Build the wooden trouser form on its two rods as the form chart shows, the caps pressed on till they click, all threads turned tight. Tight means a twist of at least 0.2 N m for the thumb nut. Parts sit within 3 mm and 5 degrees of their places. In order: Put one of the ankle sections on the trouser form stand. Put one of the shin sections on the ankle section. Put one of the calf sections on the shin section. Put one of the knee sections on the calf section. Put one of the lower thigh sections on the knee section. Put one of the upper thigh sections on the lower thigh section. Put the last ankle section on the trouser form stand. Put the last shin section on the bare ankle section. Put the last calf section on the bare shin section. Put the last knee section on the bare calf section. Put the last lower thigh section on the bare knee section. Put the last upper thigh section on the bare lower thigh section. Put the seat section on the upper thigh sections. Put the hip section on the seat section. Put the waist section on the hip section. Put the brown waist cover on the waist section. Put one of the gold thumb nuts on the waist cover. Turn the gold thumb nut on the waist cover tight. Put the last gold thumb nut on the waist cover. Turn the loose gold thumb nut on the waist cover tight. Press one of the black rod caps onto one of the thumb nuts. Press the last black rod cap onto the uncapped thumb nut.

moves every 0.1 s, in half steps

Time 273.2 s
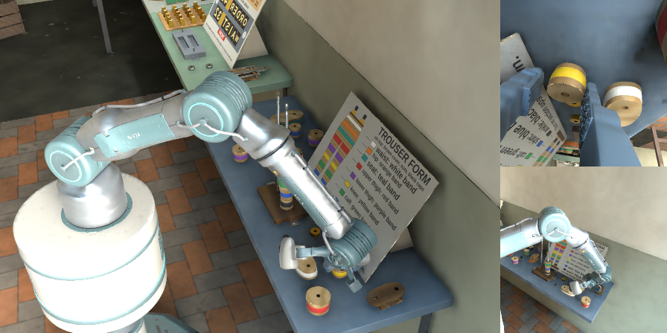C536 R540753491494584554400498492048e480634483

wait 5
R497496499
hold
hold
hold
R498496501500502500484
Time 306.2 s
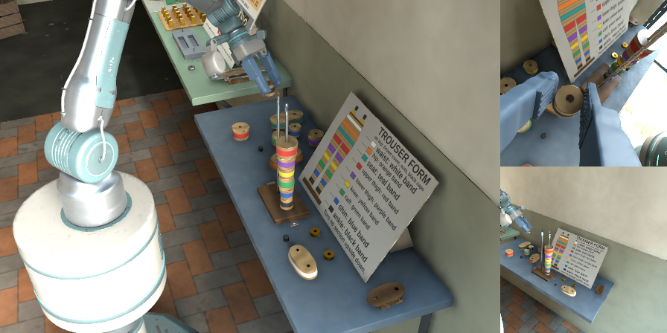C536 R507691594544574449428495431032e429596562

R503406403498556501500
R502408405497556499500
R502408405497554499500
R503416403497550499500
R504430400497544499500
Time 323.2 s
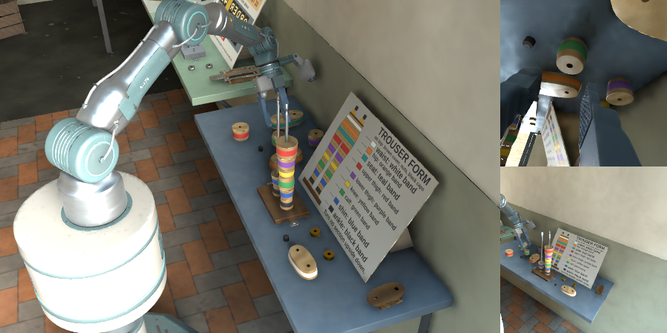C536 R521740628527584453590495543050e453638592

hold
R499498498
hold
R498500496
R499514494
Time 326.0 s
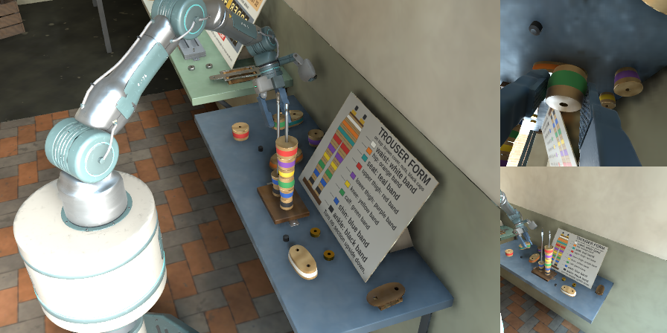C536 R520733621528584454590494543041e452629586

R492394427
R492394423
R491394421
R492394423
R492394423
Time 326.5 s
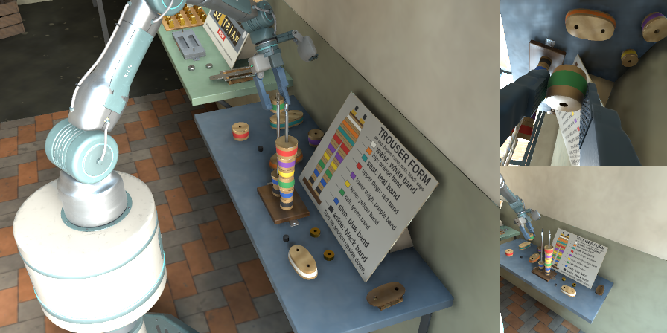C536 R519706602528584454590494544041e444606569

R492394423
R493394420
R491394421
R492394423
R494398422
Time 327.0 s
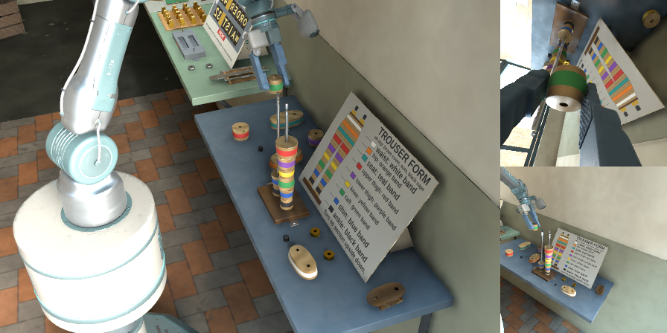C536 R517679582528584454590494544041e432592550

R498414416
R503434413
R508466420
R512492433
R509504461
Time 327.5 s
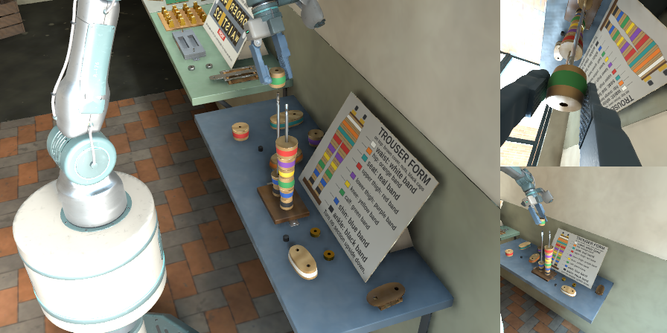C536 R518666561527584454590495543041e425586538

hold
hold
hold
R496506500
R494516501
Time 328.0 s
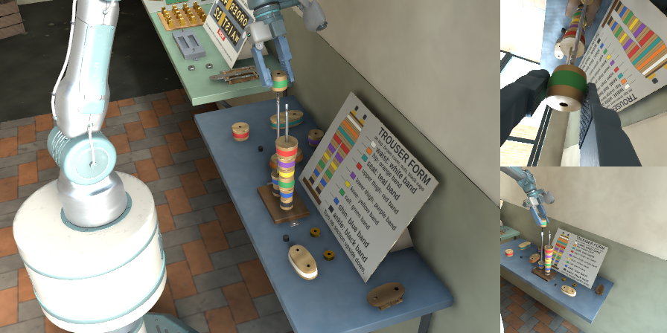C536 R519667560527584453590495543041e425586538

R496522500
R497526499
R499542498
R499564498
R499588498
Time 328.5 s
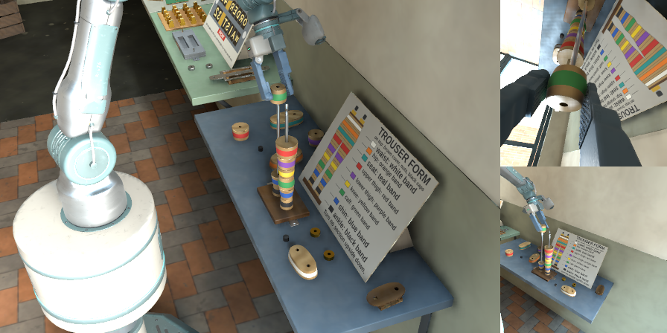C536 R518677560527584453590495543041e428587540

R497606499
R497614499
R497614499
R499612498
R500612500502500499500
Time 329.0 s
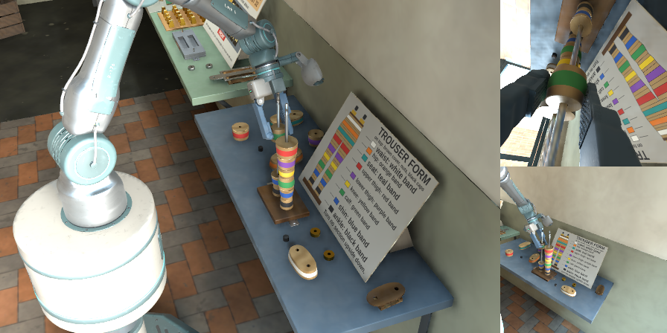C536 R518704560527584453590495543041e439594547

R500610500
R498604501
R498584501
R499558498
R499526498
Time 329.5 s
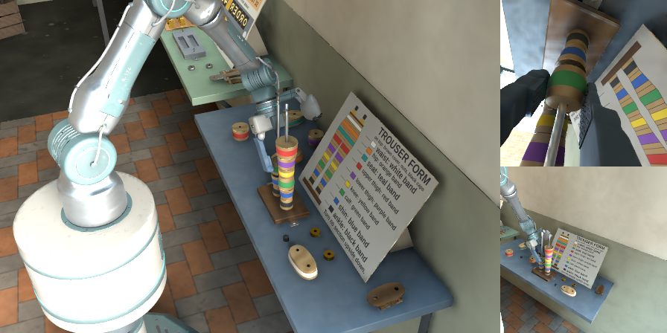C536 R518732560527584453590495543041e451604555

R499506498
hold
hold
R498498501500500500510
hold
hold
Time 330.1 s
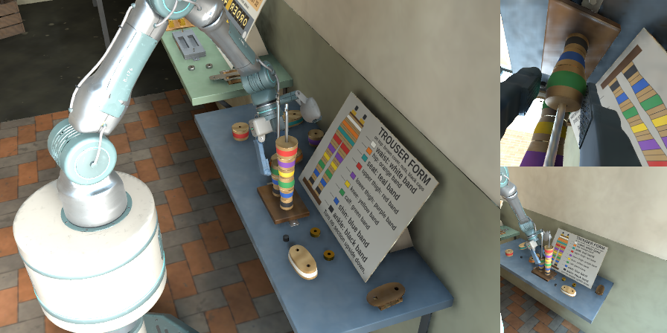C536 R518733560527584453590495543051e451604556

R499498498
R497486503
R491466515
R485438531502498499500
R478416545500496500500
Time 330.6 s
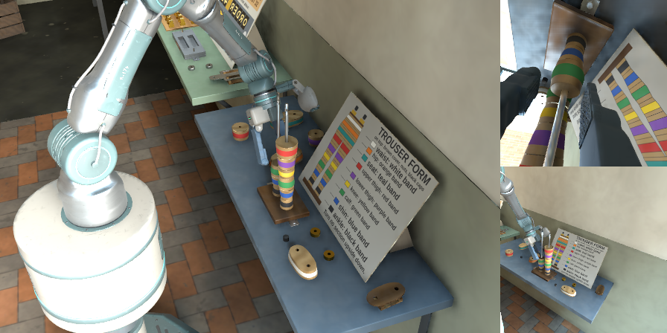C536 R516724565528584454590494544051e447601555

R496428561497480499500
R533472579495456498500
R563512592494436496500
R571528600494430496500
R567528602493428494497
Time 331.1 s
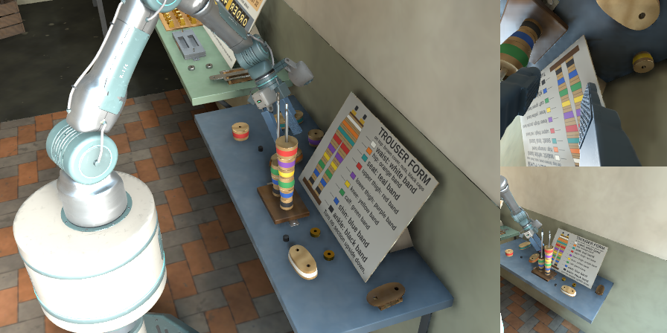C536 R528721588549581468560496580051e444602561

R565530602494430492500
R569532596496430491500
R581534584498430490500
R588540561498434490500
R585550534500444491500
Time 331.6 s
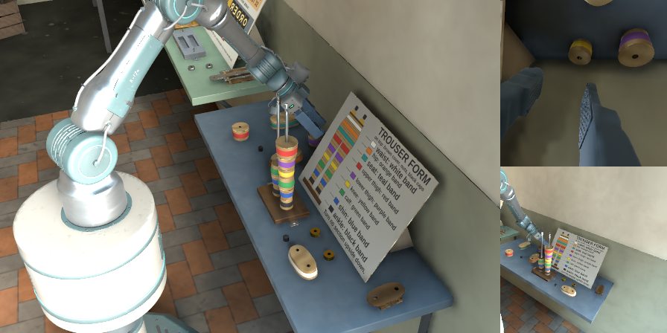C536 R548731609565576499504498600048e453612567

R563556514502462495500
R534558502501482497500
R511544500
R502522499
hold
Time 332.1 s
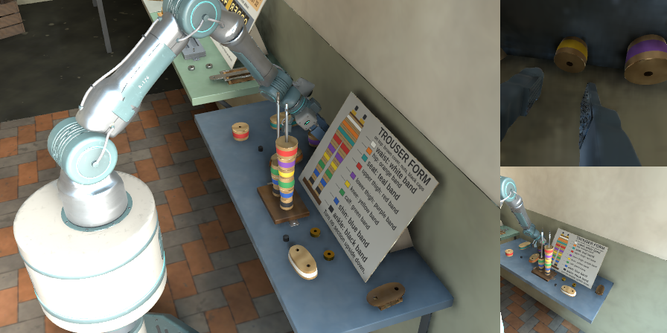C536 R555742611566575507492498600048e462621568

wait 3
R498498496
R498498496
hold
hold
R501514497
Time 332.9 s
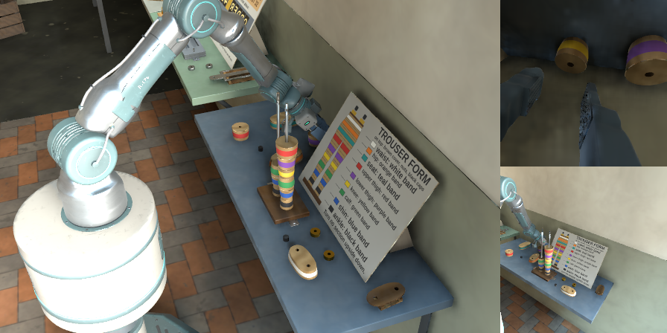C536 R555742610566575507492498600048e462621568

R503530497
R503540497
R503538497
R502532495
R503522497
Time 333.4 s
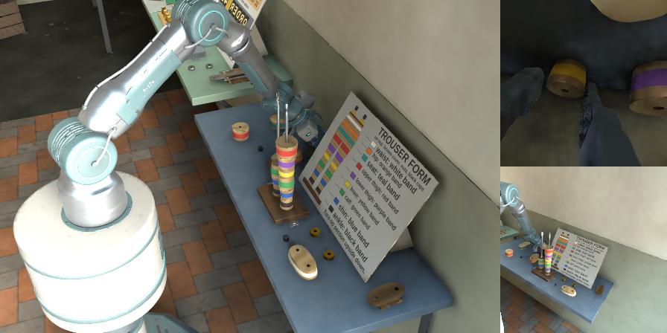C536 R556752610566575507492498600048e466627570

hold
R499500498
hold
hold
R499498498500500500484
hold
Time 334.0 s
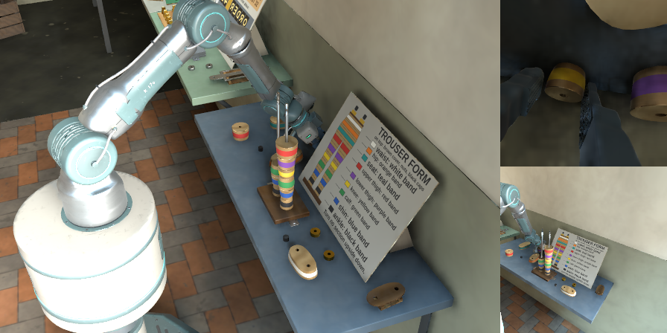C536 R556753610566575507492498600047e467628570

hold
hold
R498492496
R498470496
R497444497502502499490
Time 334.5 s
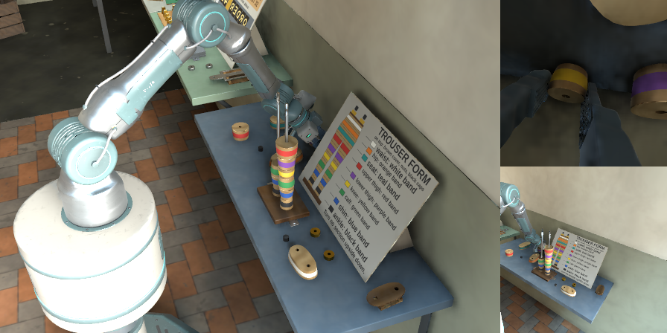C536 R556751610566575507492498600039e466627570

R490418493502508499500
R481406487500516500500
R461398476500534500500
R443396466500550500500
R436394460498558501500
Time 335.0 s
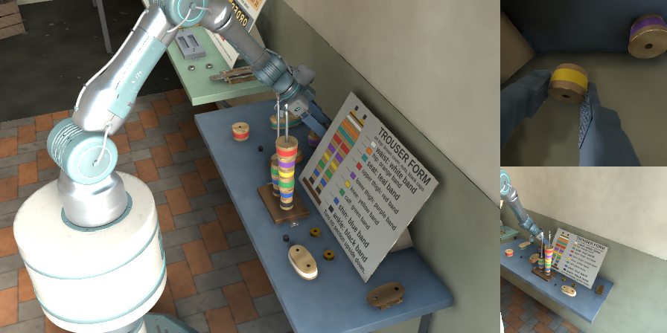C536 R549727605567574493515496599039e454612566

R440392459499560503500
R447392449499556503500
R452394440498552501500
R454394435498546501500
R453394433498544501500
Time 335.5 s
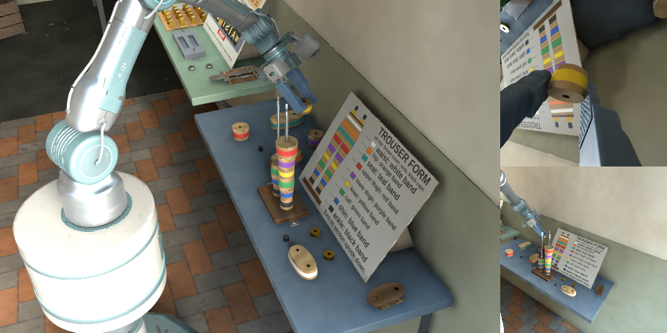C536 R536700593556575463558497581039e441600560

R454396431498544501500
R454396431498544501500
R455396433498542501500
R454398431498542501500
R458414425498538501500
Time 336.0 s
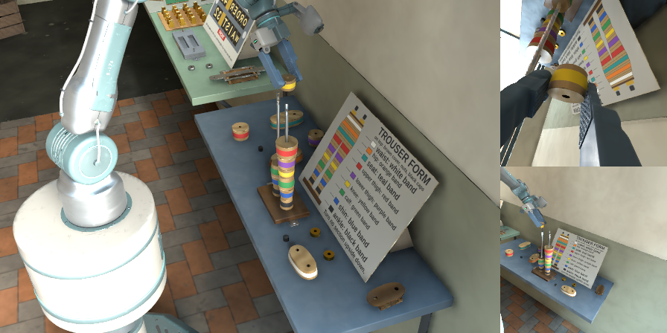C536 R524673576538575446584497555039e433592550

R464434418498530501500
R476466421498518501500
R486494434
R496504460
hold
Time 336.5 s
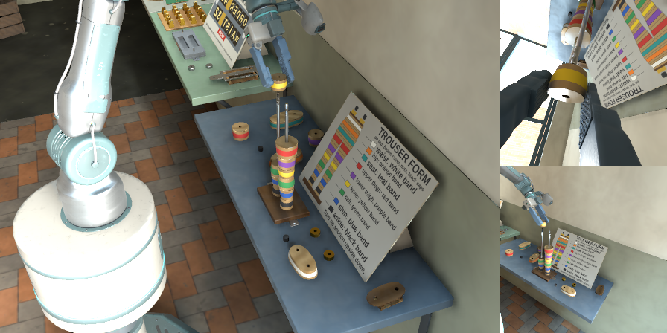C536 R519666559530575441591498542039e428588542

R498498496
hold
hold
R497504499
R496512502499500498500
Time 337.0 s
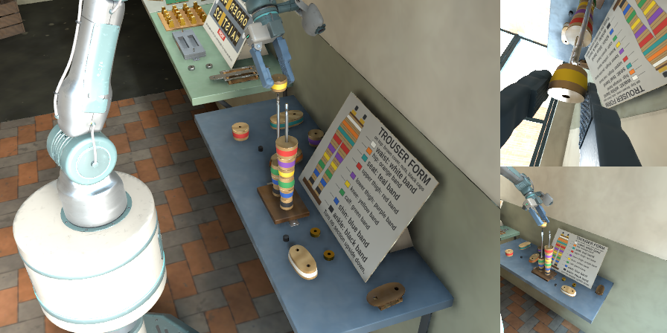C536 R519666559529575440591498542039e428588542

R496518502
R497520499
R498532496
R498548496
R499572498
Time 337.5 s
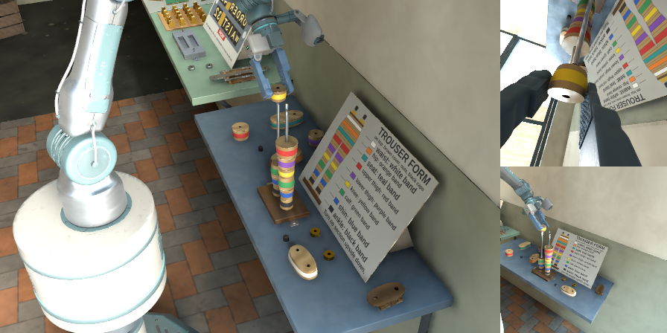C536 R518675559530574440591498542039e430589544

R500590500
R499600498
R499600498
R499600498
R499600498
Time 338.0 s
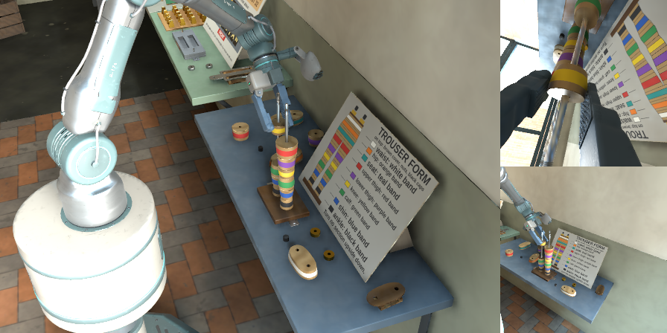C536 R518701559530574439591498542039e439595551

R499598498
R499592498
R499572498
R499548498
R499522498
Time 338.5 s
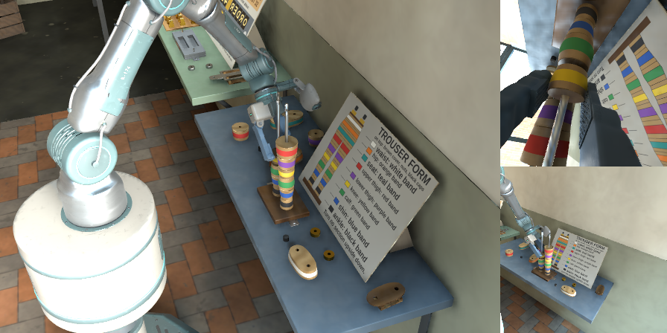C536 R518721559530574439591498542039e448603558

hold
hold
R499500498502502499510
R499500498502502499509
hold
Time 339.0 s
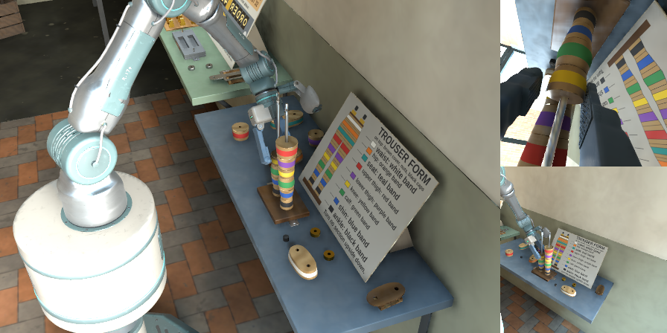C536 R518723559529574440591498541049e449604558

hold
R497492499
R491474515
R487452534500498500500
R487438565500492500500
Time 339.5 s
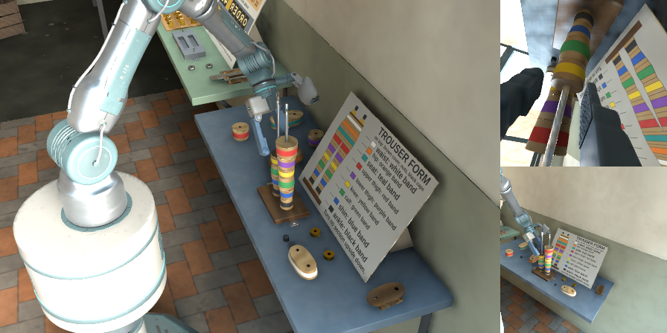C536 R517717564530574440590498543048e446602558

R495440588500482500503
R519474603500466500503
R542514610498454501504
R556540611499448503500
R560544611501446502500
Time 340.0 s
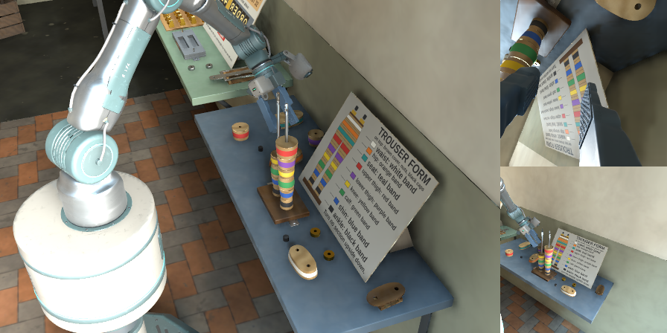C536 R525717592548574453570499571052e444606567

R560544611502444499500
R560544611502444499503
R558544612500444500500
R558546610500446500500
R552552602502450499500
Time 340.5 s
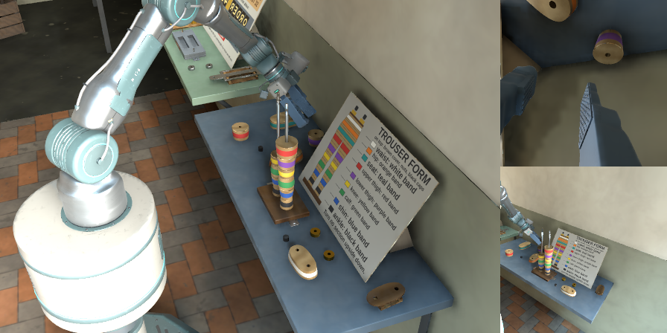C536 R541729622564574480529501596055e450618578

R546558585502456499500
R532562552502470499500
R518560521
R506538504
R502512499502498499500
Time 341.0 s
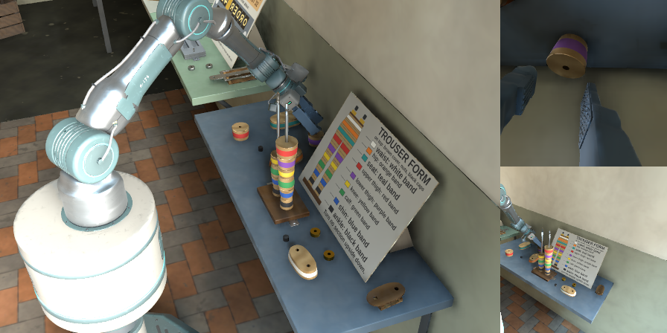C536 R547742632566574492512500599055e456630583

hold
hold
R500514496
R501532493
R503542492
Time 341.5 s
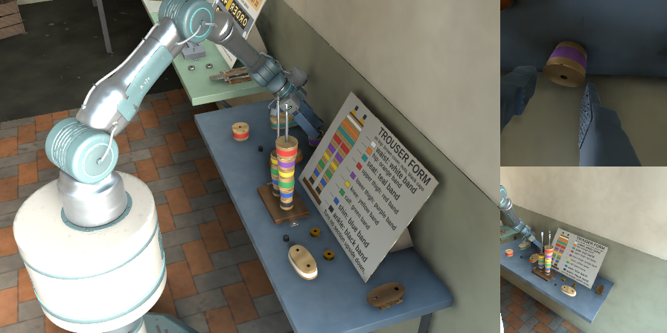C536 R547747631566574492512500599055e457632584

R504538494
R505530496
R503522497
hold
hold
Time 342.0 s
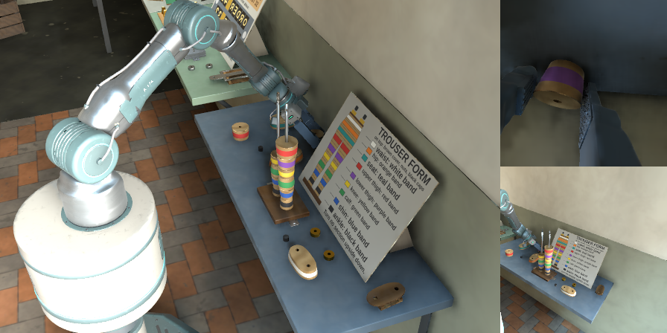C536 R548753631566574492512500599055e459637586

R498496496
hold
R499498498501500502485
hold
R499496498500500500500
hold
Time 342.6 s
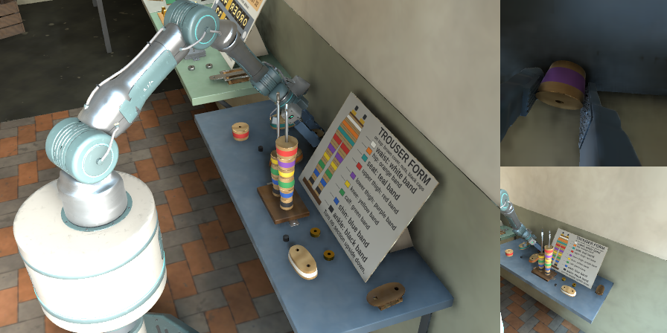C536 R548753631566575492512500599048e460637585

R498492496
R498468496
R498440495
R493414484500506500490
R485402467500512500500
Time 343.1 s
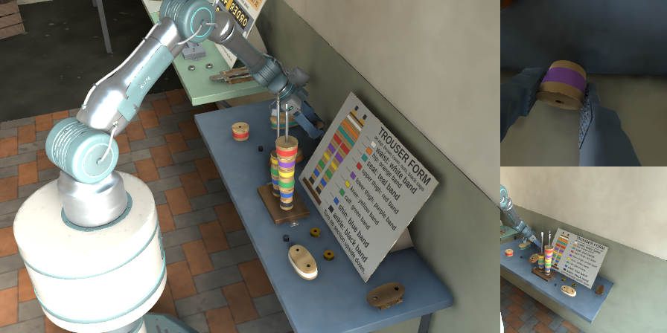C536 R547743629566575492513500599047e457629583

R475394448500522500500
R467394430500530500500
R462394420498534501500
R461396417498534501500
R459396418498536501500
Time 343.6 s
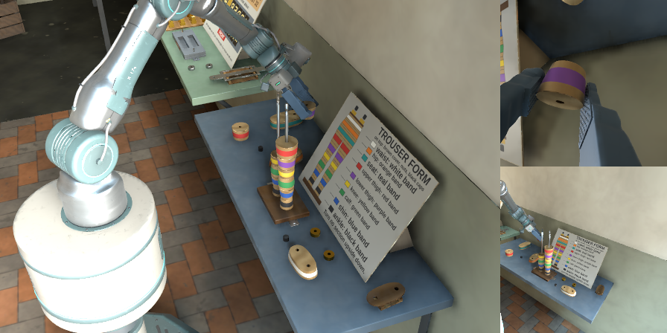C536 R539716613562575476536499593047e447610571

R458394416498536501500
R458394416498536501500
R460394415500536500500
R459396418500536500500
R459396418498536501500
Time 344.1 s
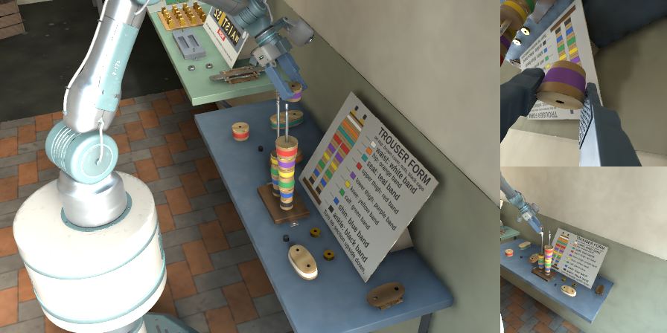C536 R529689592552575459563499578047e436596557

R459394418498536501500
R461396417498534501500
R465412411497530499500
R474436407497524499500
R488468413498516501500
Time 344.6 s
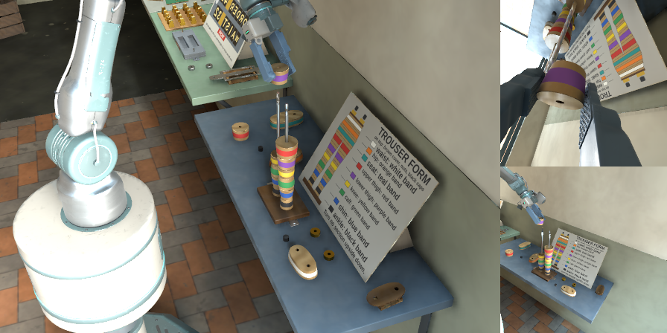C536 R520667572540575447580499560047e426588544

R499494428
R503504457
hold
hold
hold
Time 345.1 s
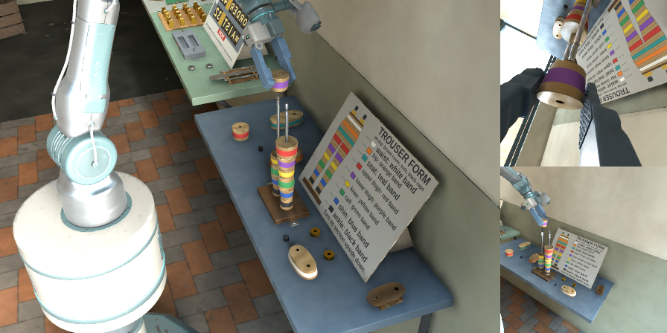C536 R520665560537574445583500556047e425586540

hold
hold
R497506497
R495514498
R496518500
R496522502
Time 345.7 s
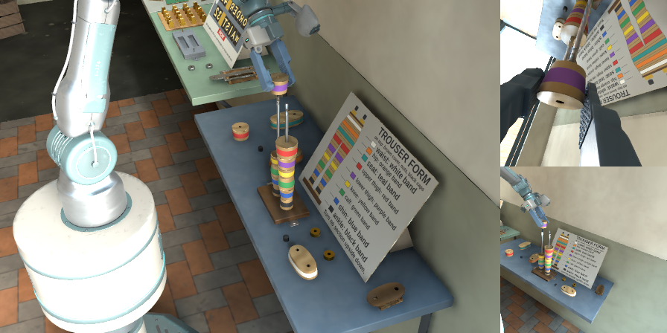C536 R519668560537574444583500556047e425587540

R497538499
R499556498
R499580498
R499596498
R499606498
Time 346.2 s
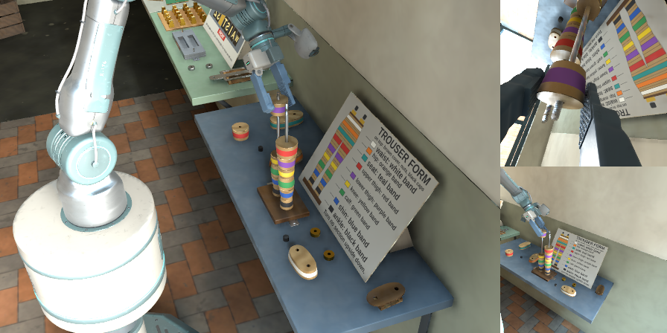C536 R519686560537574444583500555047e431590545

R499606498502498499500
R499604498
R499598498
R499576498
R499552498
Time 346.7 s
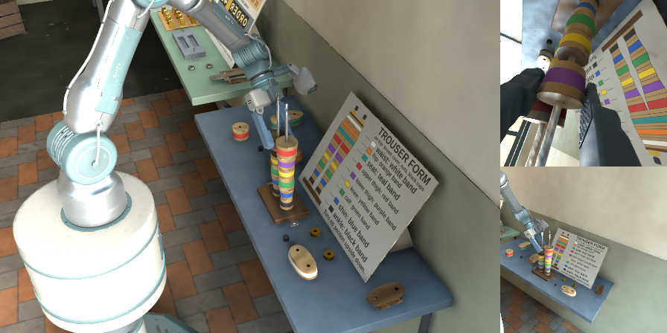C536 R519710560538574444583500556047e441597553

R498524496
hold
hold
R499500498500500500510
hold
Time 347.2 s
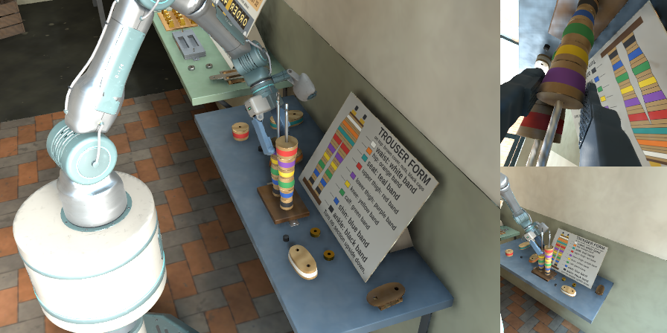C536 R519715560538574445583499556047e443598554

hold
hold
R493484505
R487464521
R476446544
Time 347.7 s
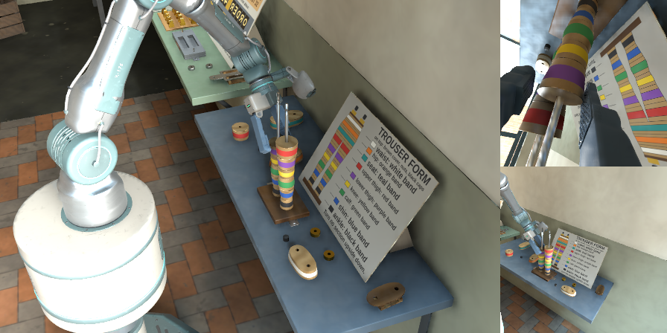C536 R518712562538574445583499556057e441597554

R461436565
R457456585
R460494601
R463532608501502502503
R465546609
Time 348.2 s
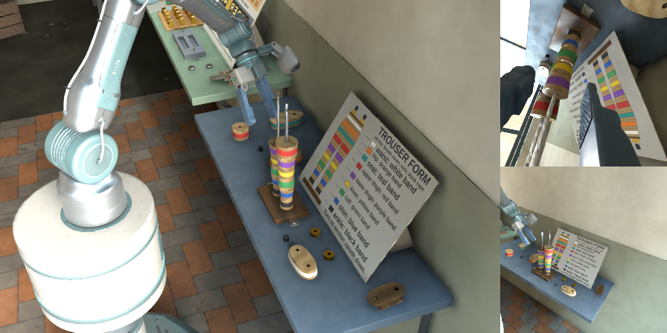C536 R509706583538574445583499556057e436599564

R465550608
R465550608500500500500
R466550607
R466550607
R466550607
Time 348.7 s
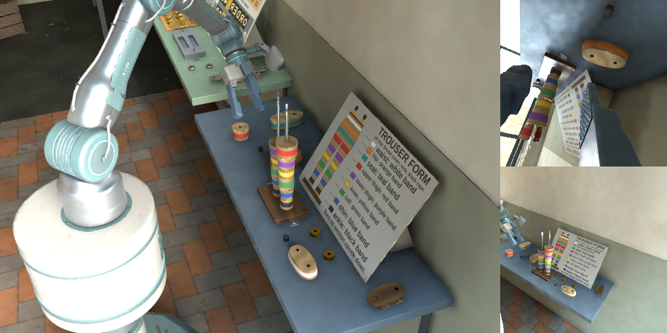C536 R500720615537574444583500555060e437615584

R465550608501500502503
R468556600
R474562588
R481566561
R492564527
